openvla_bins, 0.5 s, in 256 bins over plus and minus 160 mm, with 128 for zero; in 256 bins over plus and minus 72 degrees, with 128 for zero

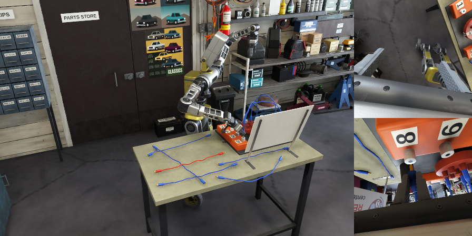R 462 101 2016, 65 50 57, -42 -40 82, 14. L 640 -549 2429, 4 89 45, -42 42 -80, 110. Base. Camera 1151, -4 -89 -45

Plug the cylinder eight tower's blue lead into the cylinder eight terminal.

129 132 130 128 128 128 0 128 128 128 128 128 128 255 128 128 128
